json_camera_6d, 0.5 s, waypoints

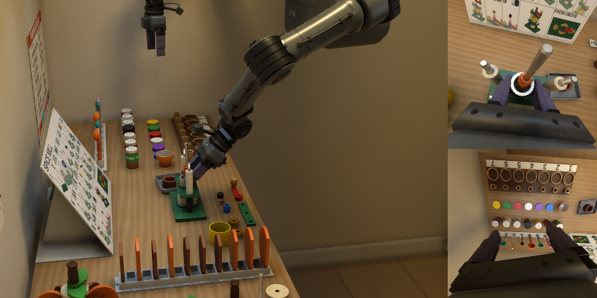R -240 -353 2123, -1 92 40, 41 37 -83, 94. L -102 80 1740, -67 72 18, -19 -40 90, 45. Base. Camera 868, 1 -92 -40
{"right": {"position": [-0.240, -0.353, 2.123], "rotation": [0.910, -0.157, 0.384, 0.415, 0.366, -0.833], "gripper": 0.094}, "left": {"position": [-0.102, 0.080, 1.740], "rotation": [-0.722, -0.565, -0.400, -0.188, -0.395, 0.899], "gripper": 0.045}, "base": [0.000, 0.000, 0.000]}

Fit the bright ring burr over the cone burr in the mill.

{"right": {"position": [-0.240, -0.353, 2.123], "rotation": [0.910, -0.157, 0.384, 0.415, 0.366, -0.833], "gripper": 0.094}, "left": {"position": [-0.102, 0.082, 1.741], "rotation": [-0.721, -0.566, -0.400, -0.189, -0.395, 0.899], "gripper": 0.060}, "base": [0.000, 0.000, 0.000]}
